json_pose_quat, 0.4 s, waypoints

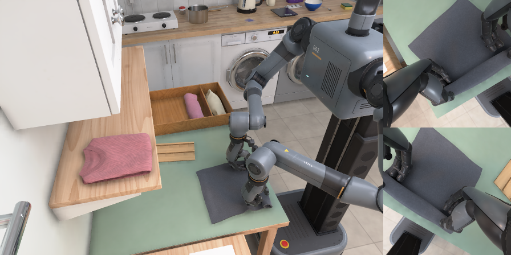R 385 25 856, -62 5 -78, 78 -1 -62, 24, tips 17 27 124, 25 67 125, 6 67 124, -13 40 67. L 383 186 856, -63 -3 -78, -78 0 63, 25, tips 17 -26 124, 25 -67 124, 6 -68 125, -13 -40 66. Base. Camera 714 732 1699, -12 -76 -64, -98 19 -5
{"right": {"position": [0.385, 0.025, 0.856], "rotation": [0.249, -0.676, -0.658, 0.218], "gripper": 0.024, "thumb": [0.017, 0.027, 0.124], "index": [0.025, 0.067, 0.125], "middle": [0.006, 0.067, 0.124], "ring": [-0.013, 0.040, 0.067]}, "left": {"position": [0.383, 0.186, 0.856], "rotation": [0.248, 0.669, -0.664, -0.225], "gripper": 0.025, "thumb": [0.017, -0.026, 0.124], "index": [0.025, -0.067, 0.124], "middle": [0.006, -0.068, 0.125], "ring": [-0.013, -0.040, 0.066]}, "base": [0.000, 0.000, 0.000]}

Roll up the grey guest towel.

{"right": {"position": [0.384, 0.025, 0.866], "rotation": [0.167, -0.698, -0.683, 0.138], "gripper": 0.031, "thumb": [0.017, 0.023, 0.124], "index": [0.025, 0.071, 0.125], "middle": [0.006, 0.071, 0.124]}, "left": {"position": [0.382, 0.187, 0.866], "rotation": [0.166, 0.691, -0.689, -0.143], "gripper": 0.032, "thumb": [0.017, -0.023, 0.124], "index": [0.025, -0.070, 0.124], "middle": [0.006, -0.071, 0.125], "ring": [-0.013, -0.040, 0.067]}}
